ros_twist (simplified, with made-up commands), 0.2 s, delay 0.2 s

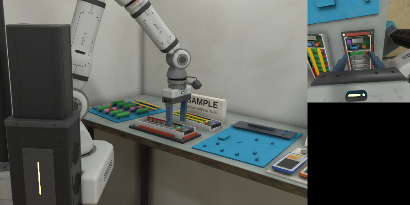R 217 -341 876, 1 0 -100, -81 59 -1, 71. Camera -1035 -352 1257, 97 7 -25, 8 -100 1

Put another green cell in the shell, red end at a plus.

twist: {linear: {x: 0.159, y: 0.107, z: 0.014}, angular: {x: 0.02, y: 0.03, z: -0.07}}
gripper: {position: 0.077}
